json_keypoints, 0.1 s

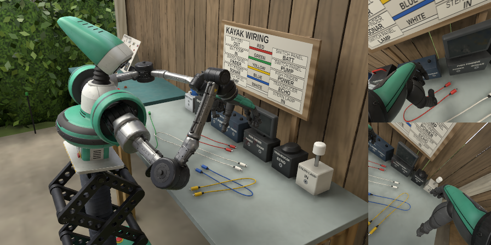R 390 -452 320, 0 0 -100, 100 0 0, 96, tips 15 -12 123, 21 106 124, 4 106 125, -13 107 122, -28 104 102. L 587 -74 164, 7 -24 -97, -96 -29 0, 16, tips 17 -25 106, 17 -68 108, 6 -44 75, -10 -40 66, -21 -39 60. Base. Camera -259 -1261 805, 43 80 -42, 88 -48 -1
{"right": {"points": [390.0, -451.5, 439.8, 332.0, -451.5, 319.8, 448.0, -451.5, 319.8], "thumb": [14.9, -11.9, 123.1], "index": [21.1, 105.6, 124.2], "middle": [3.9, 106.2, 125.3], "ring": [-12.5, 106.7, 121.6], "little": [-28.2, 104.3, 102.2]}, "left": {"points": [578.1, -45.1, 279.7, 569.4, -79.6, 163.6, 604.3, -69.2, 163.6], "thumb": [16.7, -24.6, 106.2], "index": [17.1, -68.3, 107.5], "middle": [6.0, -43.8, 74.5], "ring": [-9.8, -40.0, 66.2], "little": [-21.5, -39.0, 59.9]}, "base": [0.0, 0.0, 0.000]}

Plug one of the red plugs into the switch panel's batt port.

{"right": {"points": [390.0, -451.7, 439.6, 331.9, -451.7, 319.6, 447.9, -451.7, 319.6]}, "left": {"points": [566.0, -52.6, 205.0, 563.6, -95.6, 91.5, 598.2, -81.9, 91.7], "thumb": [16.4, -23.1, 106.8], "index": [17.1, -66.3, 107.5], "middle": [6.0, -44.0, 74.7], "ring": [-9.8, -40.0, 66.0], "little": [-21.3, -39.0, 59.8]}, "base": [0.0, -0.1, 0.000]}
